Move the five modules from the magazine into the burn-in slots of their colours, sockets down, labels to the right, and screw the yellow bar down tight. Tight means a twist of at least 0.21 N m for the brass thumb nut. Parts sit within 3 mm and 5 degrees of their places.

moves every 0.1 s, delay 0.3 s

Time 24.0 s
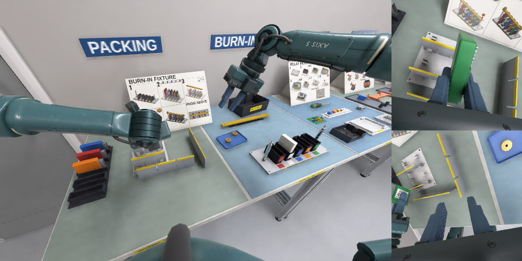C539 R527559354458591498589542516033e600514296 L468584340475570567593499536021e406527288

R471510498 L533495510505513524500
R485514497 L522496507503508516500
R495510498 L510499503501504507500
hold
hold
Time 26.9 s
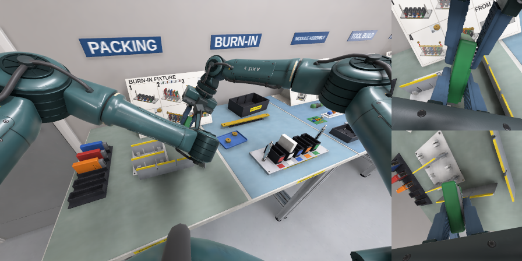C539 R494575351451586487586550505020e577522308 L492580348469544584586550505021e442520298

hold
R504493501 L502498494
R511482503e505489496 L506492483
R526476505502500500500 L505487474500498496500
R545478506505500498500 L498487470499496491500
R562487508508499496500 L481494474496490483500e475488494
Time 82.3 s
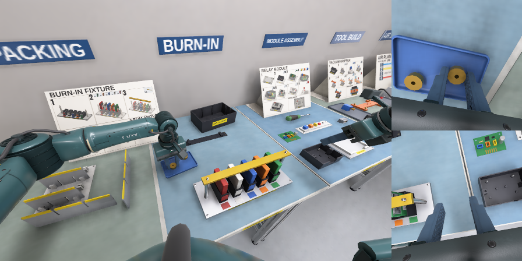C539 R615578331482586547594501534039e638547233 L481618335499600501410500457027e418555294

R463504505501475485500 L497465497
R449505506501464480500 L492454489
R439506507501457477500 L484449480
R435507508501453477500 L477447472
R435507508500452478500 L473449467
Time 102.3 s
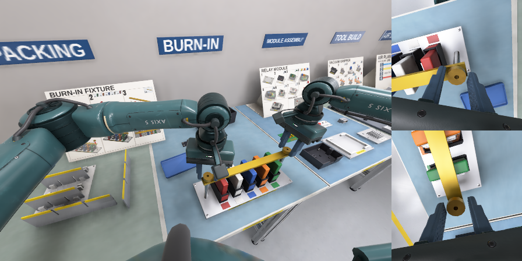C539 R584589330500600499460501592035e629532270 L513590303500600499400500502035e437540300

R500500500499447500500 L500500500499444500500
R500499500500448500500 L500500500500445500500
R500500500500464500500 L500500500500462500500
L500500500500484500500
hold
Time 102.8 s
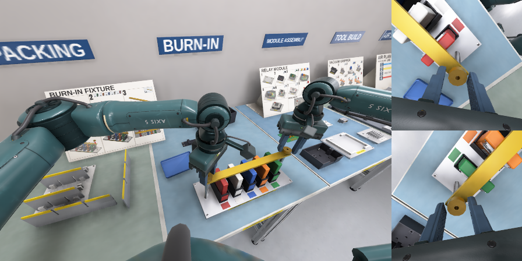C539 R584589330500600499402500518035e628532271 L513590303500600499449499414035e437539300

R500500500500500500500
hold
R500500500500500500475 L500500500500501500475
hold
L500500500500500500500
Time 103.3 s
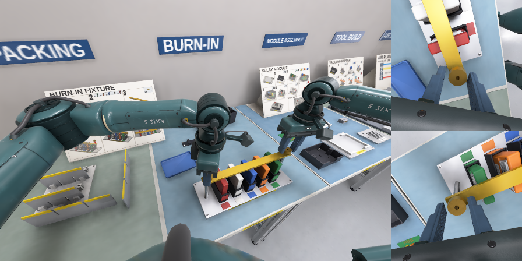C539 R584589330500600499401500486035e629533271 L513590303500600500481500402035e437539300

hold
R500500500500502500500 L500500501500501500500
R500500500500518500500 L500500501500519500500
R501500500500538500500 L500500501500541500500
R500500500500550500500e501497498 L500500501501554500500
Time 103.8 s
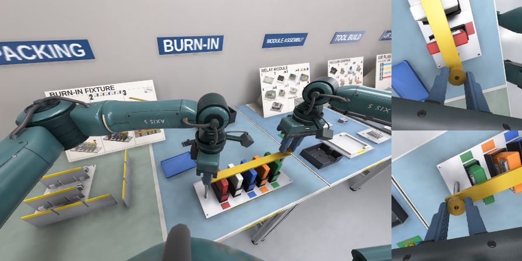C539 R584589330500600499401500486025e629533271 L513590303500600499480499402025e437539300

R500500500500552500500 L500500501501556500500
R500500500500553499500 L500500501500557499500
R500500500500553499500 L500500501500556499500
R500500500500553499500 L500500501501556499500
R499500500500553499500e499497501 L500500501501557499500
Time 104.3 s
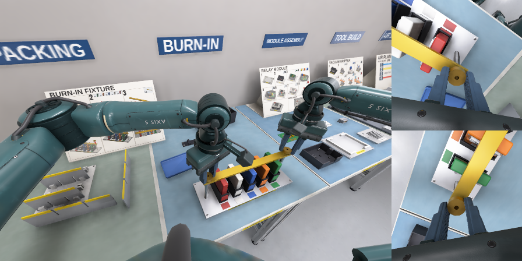C539 R584589330500600499419501558025e629532270 L513590303499600499415499447025e437539300

R499500500500553499500 L500500501501558499500
R499500501500553499500 L500500501500557499500
R499500501500553500500 L500500501500557499500
R499500501500553500500e499497501 L500500501500557499500
R499500501500553499500 L500500501500557499500
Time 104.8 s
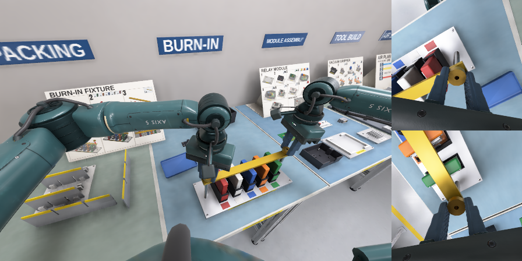C539 R584589330500600499503501600025e628532270 L513590303499600499412499547025e438540300

R499500502500553499500 L499500501500557498500
R499500502500553499500 L499500501500557498500
R500500502501553499500 L499500501500556499500
R500500502501554499500e500496499 L499500501500557500500
R500500502501553499500 L499500501500557500500
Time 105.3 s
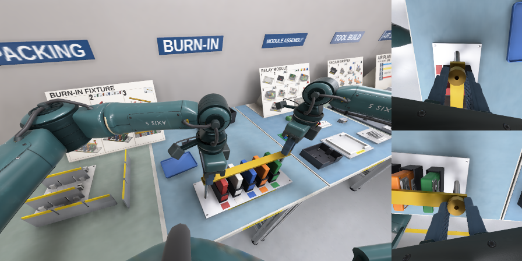C539 R584590330500600498585501553025e628532271 L513590303500600500497500600025e437540300

R500500503501553499500 L499500501500556499500
R501500502501553499500 L499500502500557499500
R501500502500553498500 L499500502501556499500
R501500502500554498500 L499500502501557499500
R501500502500553499500e499496501 L499500502501557499500
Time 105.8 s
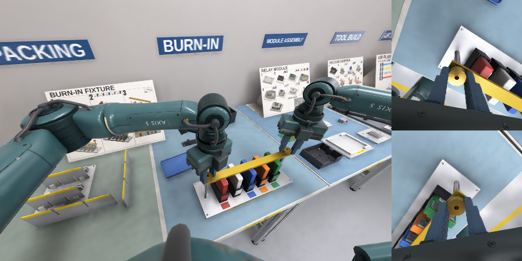C539 R584589330499600499591500459025e628531270 L513590303500600499585501552025e437541300

R501500502500553499500 L500500502501557499500
R502500502500553498500 L500500502501556499500
R502500501500553499500 L500500502501556499500
R502500501500553499500 L500500502501557499500
R502500501500552499500e499498501 L500500502501555499500
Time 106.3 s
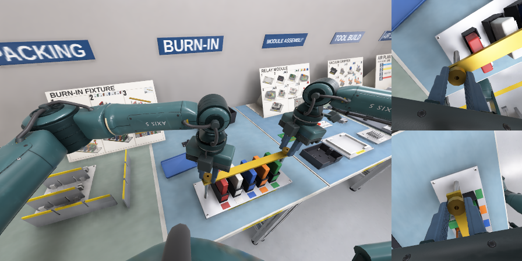C539 R584590330499600499516499401025e629531270 L513590303500600499587500451025e438541300

R502500501500535499500 L500500502500537499500
R501500501500514499500 L500500501500516500500
hold
hold
R502500500500500499515 L500500501500499500514
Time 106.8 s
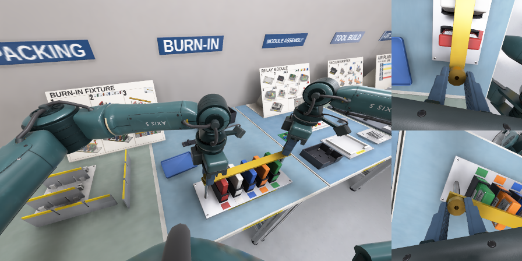C539 R584590330499600499441499420025e629531270 L513590303500600499521499402025e438541300

R502500500499500499510 L500500501500499500510
hold
hold
R499500500500498500500 L500500500500498500500
R499500500500481500500 L500500500500481500500
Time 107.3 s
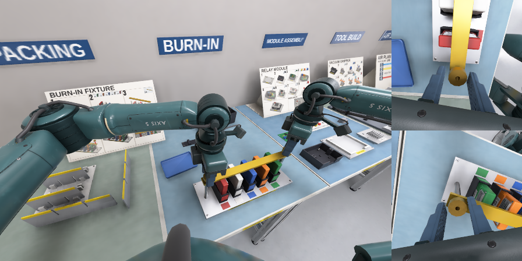C539 R585590330500600499440499420035e628531270 L513590303500600499520499402035e437541300

R500500500500459500500 L500500500500459500500
R500500500500446501500e501499498 L500500500500446500500
R500501500500444501500 L500500500500444501500
R500500501500443500500 L500500500500444501500
R500500500500443500500 L500500500500443500500
